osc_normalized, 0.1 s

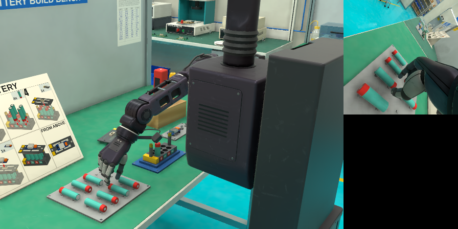R 405 8 42, 18 2 -98, -10 99 0, 16, tips 13 20 104, 13 59 106, 6 37 62, -9 34 55, -18 33 50. Base. Camera -317 674 605, 58 -74 -35, -78 -62 3

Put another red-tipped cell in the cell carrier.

[-0.001, -0.002, -0.027, 0.000, 0.000, 0.000, 0.71, 0.000, 0.000, 0.000, 0.000, 0.000, 0.000, 0.000, 0.000, 0.000, 0.000, 0.000, 0.000, 0.000, 0.000, 0.000, 0.000, 0.000, 0.000]
